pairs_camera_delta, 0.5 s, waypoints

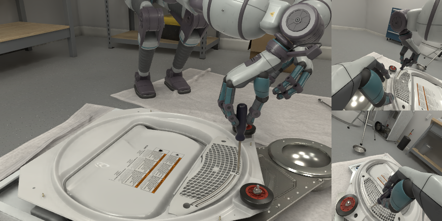R 192 18 760, 1 91 41, -100 -3 9, 14, tips 21 40 153, 33 76 154, 8 74 154. L 332 -70 928, -69 71 14, -24 -40 89, 46, tips 21 -25 153, 34 -91 155, 9 -92 154. Camera 600, 0 -91 -41

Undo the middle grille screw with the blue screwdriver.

R: position x=+0 y=+3 z=+1 rotation rx=+0.1 ry=-0.3 rz=+0.0 grip=-14 thumb thumb_x=+3 thumb_y=+19 thumb_z=-6 index index_x=-3 index_y=-14 index_z=-5 middle middle_x=+0 middle_y=-8 middle_z=-3 | L: position x=+0 y=+0 z=+0 rotation rx=+0.3 ry=+0.1 rz=+0.0 grip=-1 thumb thumb_x=+0 thumb_y=+1 thumb_z=+0 index index_x=+0 index_y=+0 index_z=+0 middle middle_x=+0 middle_y=+0 middle_z=+0
